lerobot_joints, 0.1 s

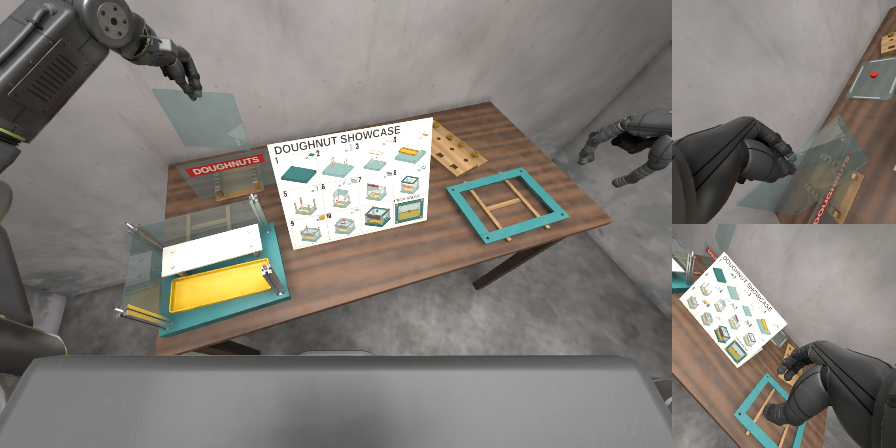R joints 100 101 -81 117 103 -71 -8, 394 -410 386, 0 1 -100, 91 42 0, 40, tips 13 13 105, 20 66 105, 6 65 105, -9 34 56, -18 33 50. L joints 82 52 -67 83 68 -72 23, 637 304 358, 1 0 -100, -99 10 -1, 0, tips 13 -35 105, 20 -46 106, 5 -46 106, -8 -34 48, -18 -34 44. Torso joints 792. Base. Head 0 58. Camera 122 0 667, 52 0 -85, 0 -100 0
{"right_j1.pos": 99.8, "right_j2.pos": 101.4, "right_j3.pos": -80.5, "right_j4.pos": 117.5, "right_j5.pos": 102.7, "right_j6.pos": -71.1, "right_j7.pos": -8.0, "right_grip.pos": 49, "right_thumb_x.pos": 12.9, "right_thumb_y.pos": 13.0, "right_thumb_z.pos": 104.7, "right_index_x.pos": 20.1, "right_index_y.pos": 65.6, "right_index_z.pos": 105.4, "right_middle_x.pos": 5.9, "right_middle_y.pos": 65.0, "right_middle_z.pos": 105.4, "right_ring_x.pos": -8.6, "right_ring_y.pos": 33.6, "right_ring_z.pos": 55.6, "right_little_x.pos": -18.2, "right_little_y.pos": 33.2, "right_little_z.pos": 49.8, "left_j1.pos": 82.3, "left_j2.pos": 52.4, "left_j3.pos": -66.7, "left_j4.pos": 83.3, "left_j5.pos": 68.2, "left_j6.pos": -71.6, "left_j7.pos": 23.4, "left_grip.pos": 0, "left_thumb_x.pos": 12.6, "left_thumb_y.pos": -35.0, "left_thumb_z.pos": 104.9, "left_index_x.pos": 20.3, "left_index_y.pos": -45.6, "left_index_z.pos": 105.6, "left_middle_x.pos": 5.3, "left_middle_y.pos": -45.6, "left_middle_z.pos": 105.7, "left_ring_x.pos": -8.0, "left_ring_y.pos": -34.1, "left_ring_z.pos": 48.1, "left_little_x.pos": -17.9, "left_little_y.pos": -33.6, "left_little_z.pos": 43.8, "t1.pos": 792.3, "forward.pos": 0.0, "left.pos": 0.0, "turn_left.pos": 0.0, "pan.pos": 0.0, "tilt.pos": 58.3}

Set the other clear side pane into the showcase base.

{"right_j1.pos": 99.7, "right_j2.pos": 101.4, "right_j3.pos": -80.6, "right_j4.pos": 117.5, "right_j5.pos": 102.6, "right_j6.pos": -71.1, "right_j7.pos": -8.0, "right_grip.pos": 50, "right_thumb_x.pos": 12.9, "right_thumb_y.pos": 13.1, "right_thumb_z.pos": 104.7, "right_index_x.pos": 20.0, "right_index_y.pos": 65.2, "right_index_z.pos": 105.6, "right_middle_x.pos": 5.8, "right_middle_y.pos": 64.2, "right_middle_z.pos": 105.4, "right_ring_x.pos": -8.7, "right_ring_y.pos": 33.6, "right_ring_z.pos": 55.6, "right_little_x.pos": -17.5, "right_little_y.pos": 33.3, "right_little_z.pos": 49.0, "left_j1.pos": 81.2, "left_j2.pos": 57.3, "left_j3.pos": -64.3, "left_j4.pos": 93.2, "left_j5.pos": 75.8, "left_j6.pos": -72.5, "left_j7.pos": 16.3, "left_grip.pos": 0, "left_thumb_x.pos": 14.7, "left_thumb_y.pos": -52.7, "left_thumb_z.pos": 96.8, "left_index_x.pos": 18.1, "left_index_y.pos": -36.9, "left_index_z.pos": 102.3, "left_middle_x.pos": 4.4, "left_middle_y.pos": -37.3, "left_middle_z.pos": 101.1, "left_ring_x.pos": -8.1, "left_ring_y.pos": -33.8, "left_ring_z.pos": 48.6, "left_little_x.pos": -17.6, "left_little_y.pos": -33.6, "left_little_z.pos": 43.8, "t1.pos": 792.4, "forward.pos": 0.0, "left.pos": 0.0, "turn_left.pos": 0.0, "pan.pos": 0.0, "tilt.pos": 58.3}
